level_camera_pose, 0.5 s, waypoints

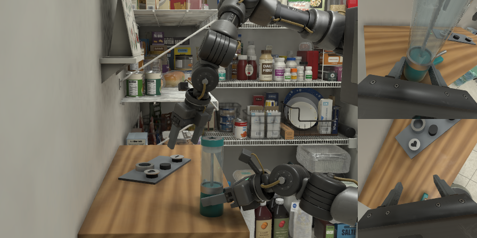R 13 266 1173, -27 92 29, 74 0 67, 80. L 85 374 1015, -78 38 50, 54 0 84, 58. Camera 415, 0 17 99, 100 0 0
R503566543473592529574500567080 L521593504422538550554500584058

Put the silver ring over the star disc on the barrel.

R483587587433565534546501589080 L521593504422537550554500584048
